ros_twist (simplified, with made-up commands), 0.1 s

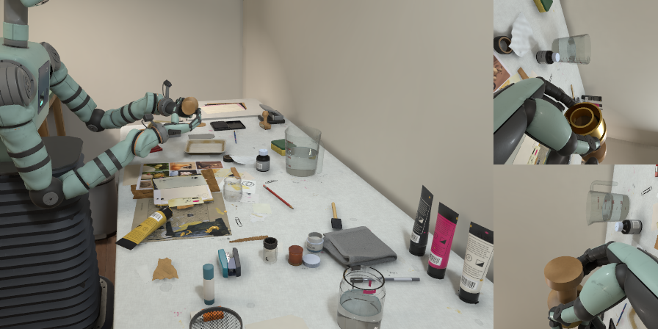R 545 -47 222, 46 65 61, 88 -24 -40, 49, tips 13 5 105, 20 68 106, 5 66 105. L 552 -3 221, 17 -88 45, -77 16 61, 28, tips 14 -12 105, 13 -66 106, 5 -38 53. Base. Camera 380 -1400 575, 24 90 -37, 97 -25 0

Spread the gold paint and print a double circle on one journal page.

right_twist: {linear: {x: 0.000, y: 0.000, z: 0.000}, angular: {x: 0.00, y: 0.00, z: 0.00}}
right_gripper: {position: 0.043}
right_thumb: {thumb_x: 0.000, thumb_y: 0.010, thumb_z: 0.000}
right_index: {index_x: 0.000, index_y: -0.014, index_z: 0.000}
right_middle: {middle_x: 0.000, middle_y: -0.015, middle_z: 0.000}
left_twist: {linear: {x: 0.000, y: 0.000, z: 0.000}, angular: {x: 0.00, y: 0.00, z: 0.00}}
left_gripper: {position: 0.013}
left_thumb: {thumb_x: 0.000, thumb_y: 0.000, thumb_z: 0.000}
left_index: {index_x: 0.000, index_y: 0.000, index_z: 0.000}
left_middle: {middle_x: 0.000, middle_y: 0.000, middle_z: 0.000}
cmd_vel: {linear: {x: 0.000, y: 0.000}, angular: {z: 0.00}}
